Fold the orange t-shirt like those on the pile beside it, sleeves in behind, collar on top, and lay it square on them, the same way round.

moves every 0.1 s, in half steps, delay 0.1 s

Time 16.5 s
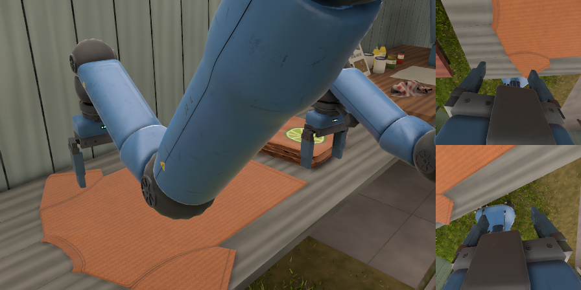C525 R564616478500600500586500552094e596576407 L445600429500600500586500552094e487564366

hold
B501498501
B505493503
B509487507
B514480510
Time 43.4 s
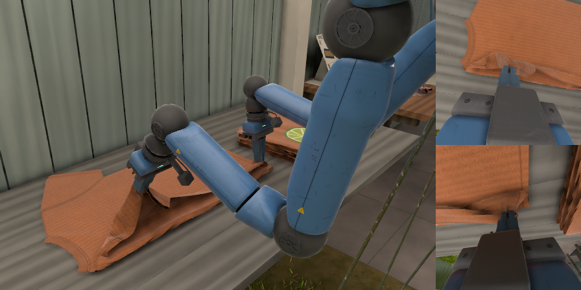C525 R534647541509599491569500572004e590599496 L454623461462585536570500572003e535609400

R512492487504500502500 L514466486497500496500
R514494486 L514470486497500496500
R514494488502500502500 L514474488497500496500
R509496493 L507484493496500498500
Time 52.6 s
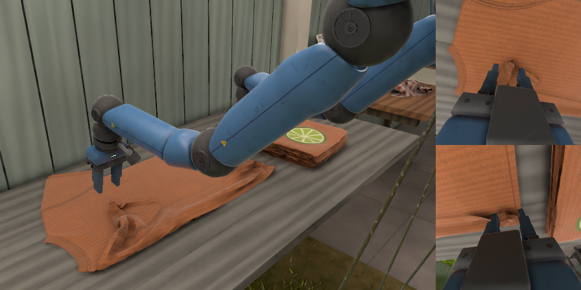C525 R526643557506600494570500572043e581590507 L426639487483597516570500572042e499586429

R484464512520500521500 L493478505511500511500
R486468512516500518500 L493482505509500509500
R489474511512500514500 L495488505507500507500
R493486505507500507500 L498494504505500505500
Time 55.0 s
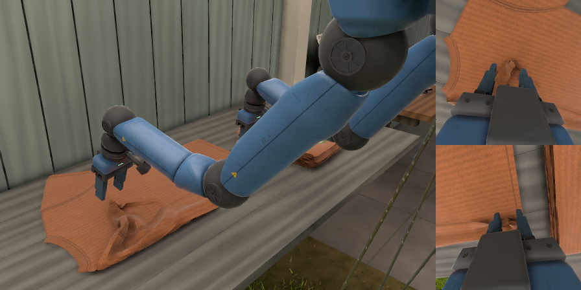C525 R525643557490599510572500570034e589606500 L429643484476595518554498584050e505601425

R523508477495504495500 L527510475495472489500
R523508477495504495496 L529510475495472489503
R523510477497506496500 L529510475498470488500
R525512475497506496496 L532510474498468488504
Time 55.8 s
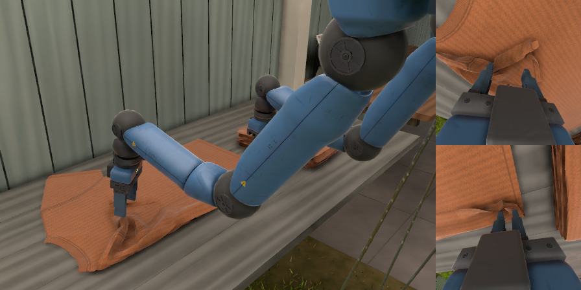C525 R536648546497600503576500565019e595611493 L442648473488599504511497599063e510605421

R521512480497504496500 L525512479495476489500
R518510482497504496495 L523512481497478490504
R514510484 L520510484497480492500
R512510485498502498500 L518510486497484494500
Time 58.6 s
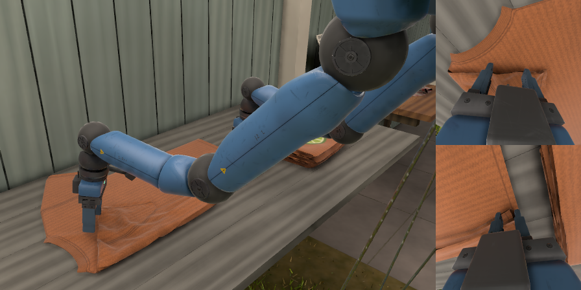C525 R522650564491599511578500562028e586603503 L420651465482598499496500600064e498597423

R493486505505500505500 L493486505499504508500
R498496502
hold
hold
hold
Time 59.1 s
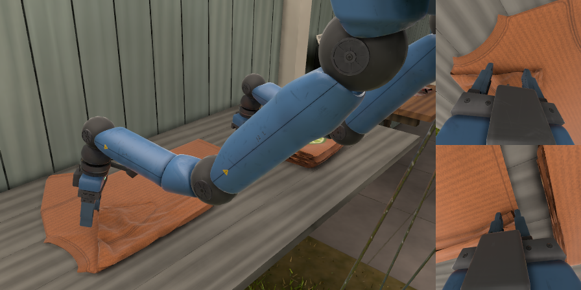C525 R521649564489599513578500562028e586603503 L420649466479598499498501600064e499597423

R500500500
B502501500
B508502500
L500500500 B514503501
L498502502 B519504501
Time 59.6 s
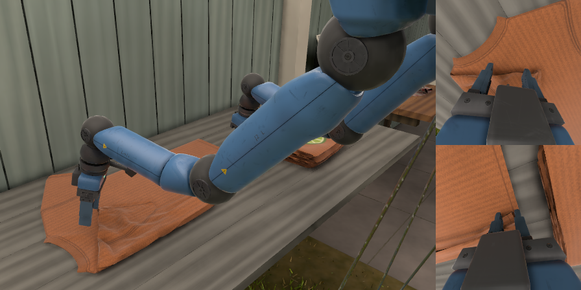C525 R519648566489598513578500562028e583603505 L417648467479598499497501600064e496597425

B523505501
B527506501
B529507501
B529507501
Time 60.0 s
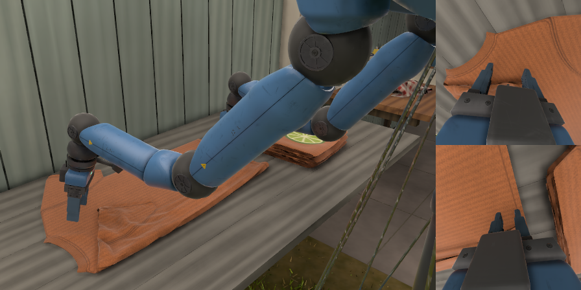C525 R508649572489599513578500562028e573603511 L407649473479598499497501600064e486597431

B529506501
B529506501
B527506501
B524505501
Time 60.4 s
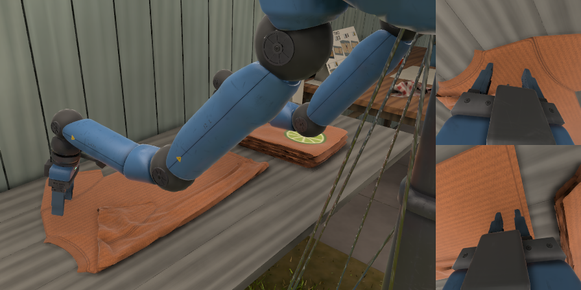C525 R496649579489599513578500563028e561603518 L395649479479598498497501600064e475597437

B519504501
B515503501
B510502500
hold
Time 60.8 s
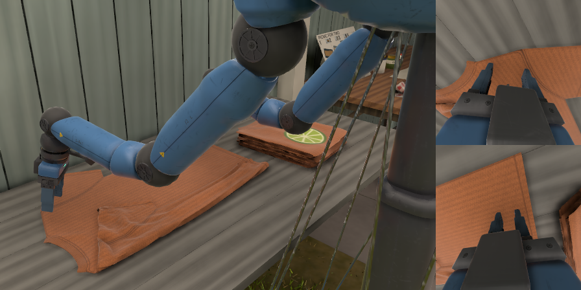C525 R490649582489599513578500563028e555603522 L389649483479598498497501600064e469597441

hold
hold
hold
hold
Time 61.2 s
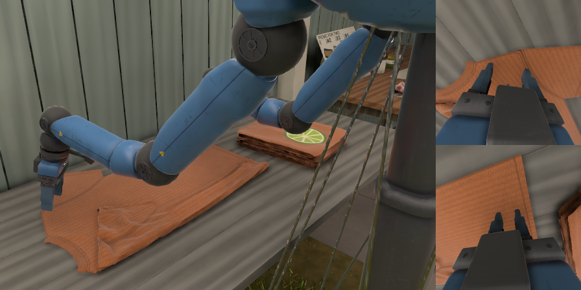C525 R490649582489599513578500563028e555603522 L390649483479598499497501600064e469597441

hold
hold
hold
hold
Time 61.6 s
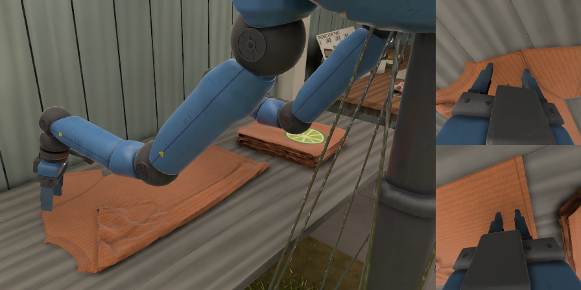C525 R490649582489599513578500563028e555603522 L389649483479598498497501600064e469597441

R500496502500494500500 L499496506502504502500
R497494506500486498500 L496494516501506504500
R497492508500482498500 L493492521501508504500
R497492510500480498500 L491490523501510504497
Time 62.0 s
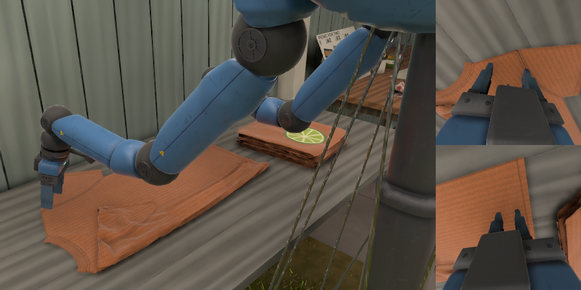C525 R490648583489599512573500568028e555602522 L389648485477597500500500600064e469597441

R497490510500478498500 L491490523501510504500
R497488510500476498503 L491488525503512506500
R497488510500474496500 L490486529503512506500
R497488512499472496500 L492486531503512506496
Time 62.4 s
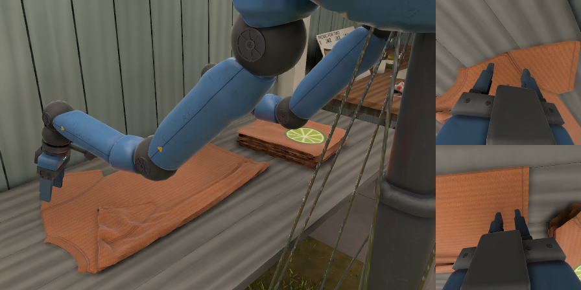C525 R489646586489599510558498581028e553600525 L386646492473596504509498600061e468595444

R496488514499470496500 L492488531503514508500
R496488514500470496500 L490488533503514508500
R494486513500470498500 L488486535503514508500
R495488511500468498500 L490484535503516508496
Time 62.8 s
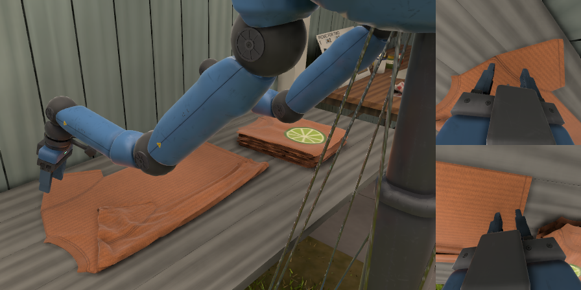C525 R488643589490599507538497593031e550596529 L384643499468594509520497598057e467593447

R494486513500468496500 L490484535503516506500
R496486514500468496500 L489484537505514507500
R496486514500466496500 L487484537505516509500
R496486514500466496503 L489486537503516508495
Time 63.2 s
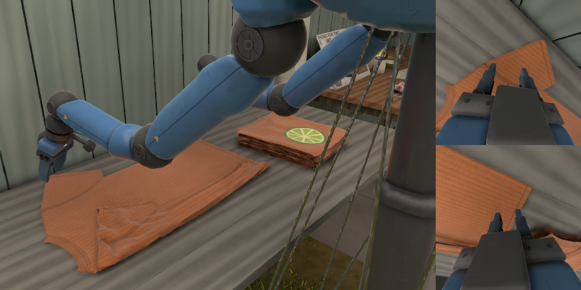C525 R487640592491599505513496599031e548592532 L381640507464592516532496595053e466591449

R494484515500466496500 L489484537503516508500
R494486513499466496500 L489484537505516509500
R494486513499466496500 L489484539505516509500
R496486514500468496503 L489484537503516508496
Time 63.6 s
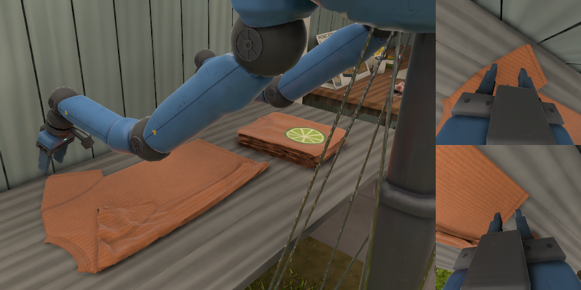C525 R485637595493600502486497599034e545587536 L379636516461589523544496590048e464587452

R496486514500468498500 L489484537503514508500
R496486514500468498500 L490486535503514508500
R496486514500470496500 L490484535503516508500
R496486514500470496500 L492486533503514506496
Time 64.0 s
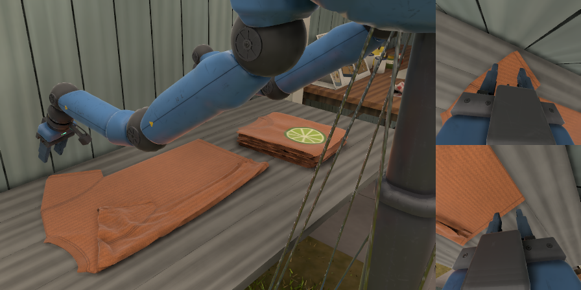C525 R485635598495600501465497594034e543583539 L377634523458586529553497585044e463584455

R497488512500470496500 L492484531503514506500
R497488512500472498500 L492486529503514506500
R497488512500474498500 L492486529503512506500
R497490510500476496503 L493488527503510506497
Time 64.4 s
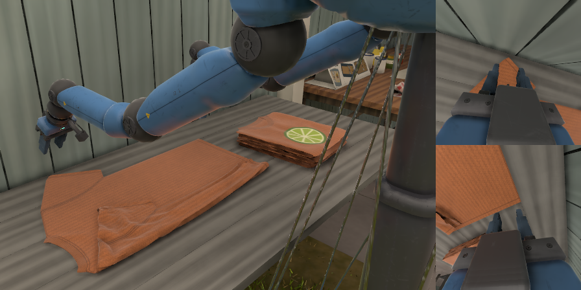C525 R484632600497600500445498584034e541578542 L375631530458583535561498579040e461580457

R497490510500478498500 L493488525503510506500
R497490510500480498500 L495490524503510506500
R499490510500482498500 L496490520503510504500
R499492506500484498503 L496494516501508504500
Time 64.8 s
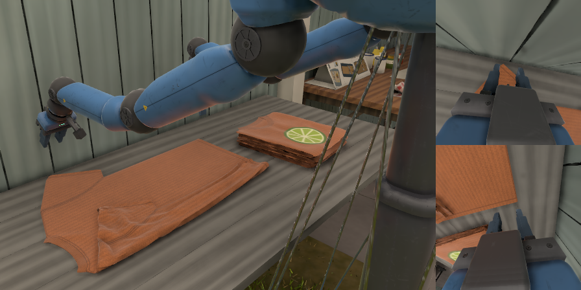C525 R483630603499600500432499573037e539573544 L373628536457581540567500574037e460576460

L497494510
R500498500500498500500
hold
hold
hold
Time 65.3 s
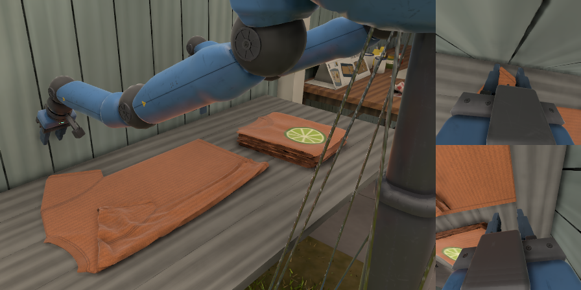C525 R483630603500600500428500570037e538571545 L373628537456580542569500572037e459573461

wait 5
R500502500 L500504500
R500512500e500512502 L500514500e498514500
R500528500e500530500 L500528500e500532500
R500542500e500542500 L500542500e500542500
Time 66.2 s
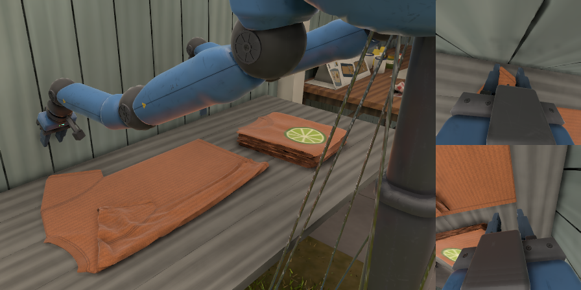C525 R483632603500600500428500570037e538572545 L373630537456580542569500572037e459574461

R500550502e500542500 L500550500e498540500
R500550500e500540500 L500548500e498538500
R500540500e500538500 L500540500e498538500
R502538500e500540500 L500538498e500538500
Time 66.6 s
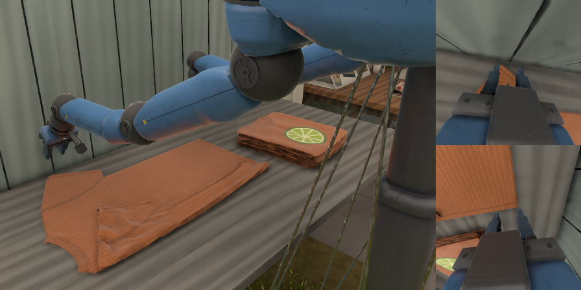C525 R483644603500600500428500570037e538583545 L373642537456580542569500572037e458585461

R502538500e500540500 L500538498e500540500
R500538500e500540500 L500538500e500540500
R500538500e500542500 L500538500e500540500
R500538498e500542500 L502538500e500540500
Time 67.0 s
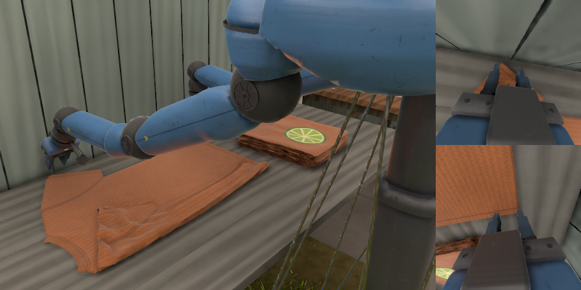C525 R483651604500600500428500570037e538590545 L373650537456580542569500572037e458592461

R500530498e500540500 L502530500e500542498
R500514500e500530500 L500516500e500534498
R500502500 L500502498
hold
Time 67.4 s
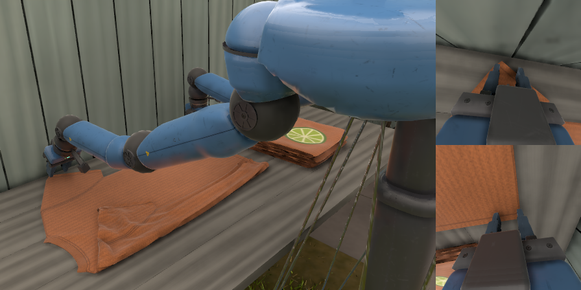C525 R483657604500600500428500570037e538598545 L373655537456580542569500572037e459601461

hold
hold
R500502500 L500502500
R502506500 L498506502
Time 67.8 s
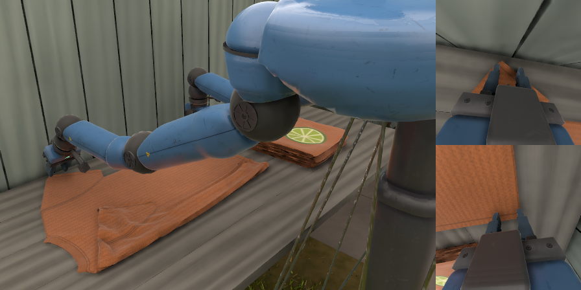C525 R483657603500600500428500570037e538598545 L373655537456580542569500572037e459601461

R502510500 L498510502
R502514500 L498512502
R502516500500498500500 L496514500
R502514500 L496512501
